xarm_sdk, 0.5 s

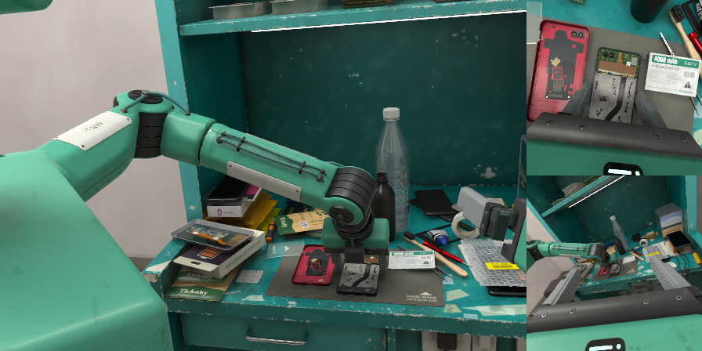R 515 -76 309, 52 85 -13, 81 -53 -24, 110. L 664 357 19, 36 34 -87, 70 -72 0, 70. Camera 96 -348 516, 45 83 -32, 86 -50 -9
right.set_servo_cartesian([514.9, -76.2, 308.7, -117.8, -74.3, -4.4])
right.set_gripper_position(850)
left.set_servo_cartesian([663.6, 357.0, 19.3, 179.7, -29.5, 44.3])
left.set_gripper_position(544)

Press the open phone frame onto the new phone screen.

right.set_servo_cartesian([514.8, -76.4, 308.7, -117.6, -74.4, -4.6])
left.set_servo_cartesian([663.6, 356.2, 18.2, 179.7, -29.5, 44.0])
left.set_gripper_position(660)
